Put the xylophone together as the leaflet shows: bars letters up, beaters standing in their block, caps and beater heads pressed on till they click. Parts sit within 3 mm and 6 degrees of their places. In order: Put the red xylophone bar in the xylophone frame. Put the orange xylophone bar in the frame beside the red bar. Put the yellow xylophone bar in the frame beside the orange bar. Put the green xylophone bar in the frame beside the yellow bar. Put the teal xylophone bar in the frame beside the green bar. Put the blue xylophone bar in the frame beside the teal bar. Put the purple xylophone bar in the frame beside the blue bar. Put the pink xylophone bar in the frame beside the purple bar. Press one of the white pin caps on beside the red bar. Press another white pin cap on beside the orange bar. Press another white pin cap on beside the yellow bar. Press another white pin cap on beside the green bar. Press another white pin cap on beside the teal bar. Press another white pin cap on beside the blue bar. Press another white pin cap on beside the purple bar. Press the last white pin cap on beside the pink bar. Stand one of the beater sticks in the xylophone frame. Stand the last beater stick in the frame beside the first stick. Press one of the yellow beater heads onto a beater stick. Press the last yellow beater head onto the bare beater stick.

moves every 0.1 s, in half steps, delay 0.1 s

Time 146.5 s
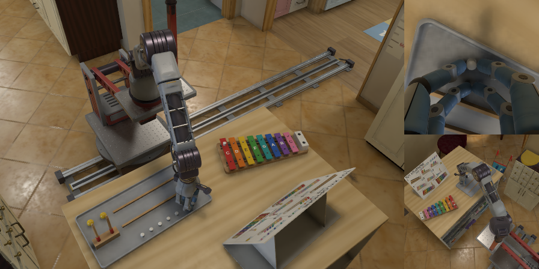C548 R488796430500600500456500410010t518488646i518514646m482506646r482494646e463676501

Rt500522489i500469483m500470481r500530481
R500502500t500519491i500473486m500475485r500525485
R502484502500498500500t500512495i500483493m500484492r500516492
R507454509500492500500t500510496i500485494m500486493r500514493
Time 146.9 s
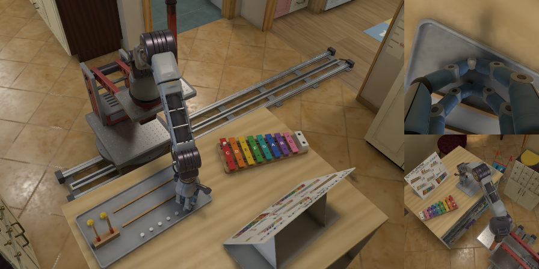C548 R488795430500600500457500410008t518489646i518512646m482505645r482495645e463675501

R519430525500474500500t500509496i500487495m500488494r500512494
R538424548500448500500
R552438566500428500500
R557462572500418500500t500510495i500485493m500486493r500514493
